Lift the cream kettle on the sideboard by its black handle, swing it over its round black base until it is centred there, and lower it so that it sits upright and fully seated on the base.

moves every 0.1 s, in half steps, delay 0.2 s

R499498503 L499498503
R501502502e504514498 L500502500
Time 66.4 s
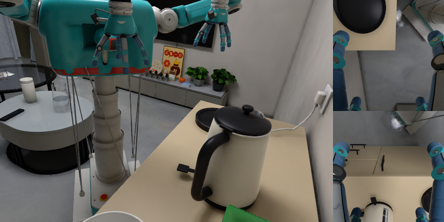C527 R468542401500600500595500531126t500427623i572500623m500572623r428500623e396498396 L544534462500600500405500470126t500573623i573500623m500427623r427500623e571497528

R500514500e504542494 L500514500e504526494
R500530500e505566491 L500530500e510556487
R500546500e507576491 L500544500e513576484
R500554500e507582491 L500554500e514584481
R498546501e506570493 L498546501e511574485
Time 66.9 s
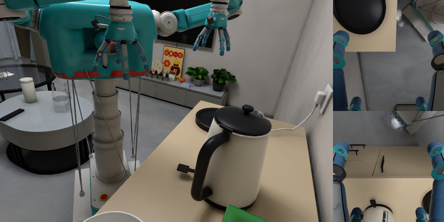C527 R468548401500600501595500531126t500427623i572500623m500572623r428500623e397506395 L544539462500600500405500469126t500573623i573500623m500427623r427500623e572503527

R499536503e504558494 L499538503e507562486
R499530503e505548496 L499532503e504552490
R501532502e505550496 L501532502e504552490
R500536500e505554496 L498534501e505558487
R501534502e507554495 L498534501e505558485
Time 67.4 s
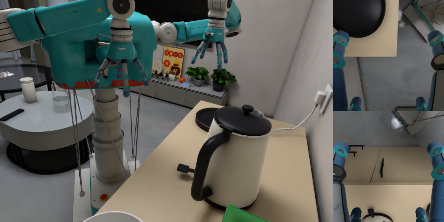C527 R468560401500600501595500531126t500427623i572500623m500572623r428500623e399524393 L544551462500600500405500469126t500573623i573500623m500427623r427500623e575522523

R499528503e507554495 L499530503e505556485
R499516503e507544497 L500518504e503546486
Re506524500 Le503526490
hold
hold
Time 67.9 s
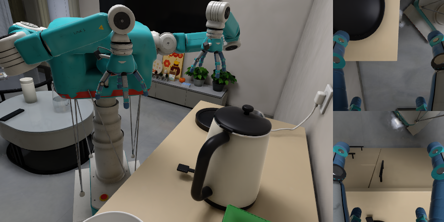C527 R468568401500600501595500531126t500427623i572500623m500572623r428500623e400538392 L544559462500600500405500470126t500573623i573500623m500427623r427500623e577537519

hold
hold
R492498501 L491504473490504496500t500493500i493500500m500507500r507500500e491456510
R483498500e482492492 L485508448481508490500t500488500i488500500m500512500r512500500
R478498498e475486491 L484508444481508490500t500489500i489500500m500511500r511500500e496466480
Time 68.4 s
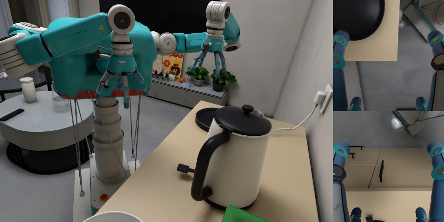C527 R468567401500600501595500531126t500427623i572500623m500572623r428500623e401538392 L544559462500600499405500470126t500572623i572500623m500428623r428500623e577538519

R478498498e475488491 L488506449484508492500t500491500i489500500m500511500r511500500e512524450
R480498499e477494492 L488508451485506491500t500494500i489500500m500511500r511500500
R478498498e475492493 L487506453485506491500t500495500i489500500m500511500r511500500e506528446
R464498495e459482491 L484508440483508485500t500495500i489500500m500511500r511500500e501514439
R446498496e438470486 L479514418478510479500t500494500i490500500m500510500r510500500e498514416
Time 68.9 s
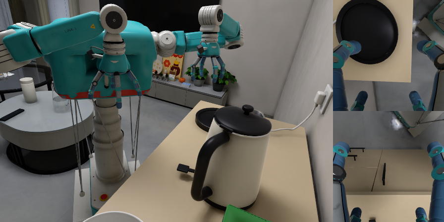C527 R462567400500600501595500531126t500427623i572500623m500572623r428500623e395536389 L541562447509598483403505476097t500557624i554500624m500446624r446500624e577533511

R432500493e424462488 L473516401479512474500t500493500i496500500m500504500r504500500e491514400
R425498492e420460494 L468514401480512472500t500492500i496500500m500504500r504500500e481502395
R424498494e415462498 L466514406479510470500t500502500e475498396
R424498494e420480500 L462514407478510468500t500495500i485500498m500515498r515500498e468492401
R430498492e427494502 L459516411480510467500t500497500i499500500m500501500r501500500e461486404
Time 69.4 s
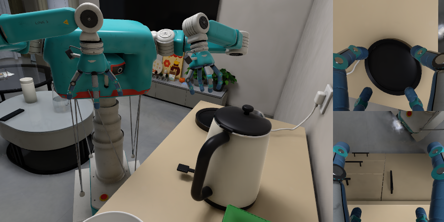C527 R444567397500600500595500531126t500427623i572500623m500572623r428500623e374526386 L535566420530588464405525483078t500547624i544500624m500456624r456500624e574536482

R435498494 L458514418480510467500i502500500m500498500r498500500e454482413
R444496495 L457514422480508467500t500497499e448484415
R453498496 L457512427481508469500e442484422
R466498497 L457512427481508469500e436478427
R478498500 L458514429480508467500e429466432
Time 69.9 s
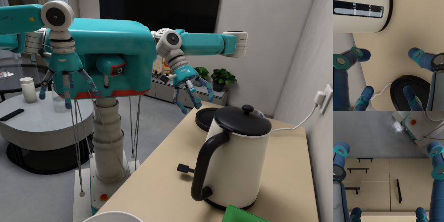C527 R429567395500600500595500531126t500427623i572500623m500572623r428500623e359525387 L526570398550570449414549483071t500543623i541500623m500459623r459500623e564533462

L458512429480508467500e422468435
L460512428480508467500e415470440
L463514425481508469500e408472445
L466512423481506469500e399478448
L467510419478506468500e394492452
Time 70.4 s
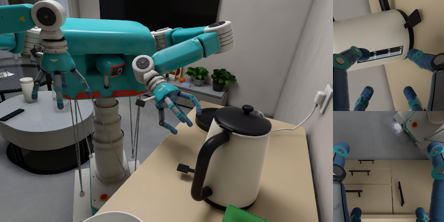C527 R425568395500600500595500531126t500427623i572500623m500572623r428500623e354526388 L516573377563542435432570479071t500542623i542500623m500458623r458500623e544525443

L468512411478506468500e395508459
R498496501 L472510410482506471500e401528465
L474508411483504474500
L481506428488502481500
L488506444493500488500
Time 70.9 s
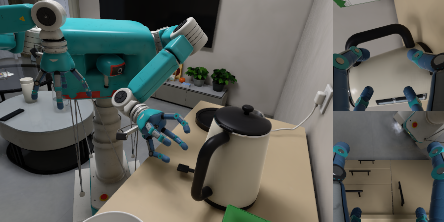C527 R425567395500600500595500531126t500427623i572500623m500572623r428500623e354526388 L508576350568507427455583466071t500542623i542500623m500458623r458500623e512528429

L495504467495500493500
hold
L500498500
hold
hold
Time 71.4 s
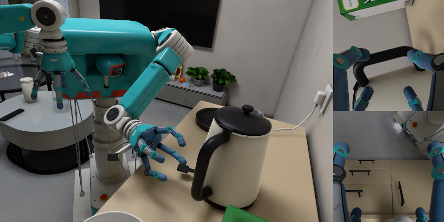C527 R425567395500600500595500531126t500427623i572500623m500572623r428500623e354526388 L506577342568500427460584463071t500542623i542500623m500458623r458500623e506535427

hold
L502496504
R500496504
L500494504
hold
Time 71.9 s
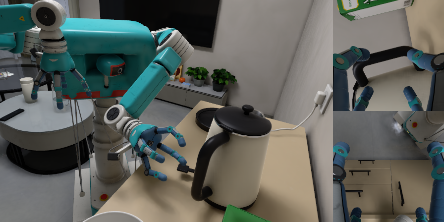C527 R425567395500600500595500531126t500427623i572500623m500572623r428500623e354526388 L506577342568500427460584463071t500542623i542500623m500458623r458500623e506535427

hold
hold
L508496493
L517494482
L525492472
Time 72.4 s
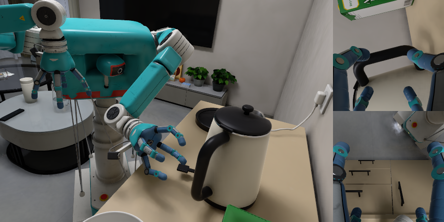C527 R425567395500600500595500531126t500427623i572500623m500572623r428500623e354525388 L507576341568500427460584463071t500542623i542500623m500458623r458500623e507535427

L530490468
L531492466
L529494466499500503500
L524496473
L518496480500502500500t500496500i496500500m500504500r504500500
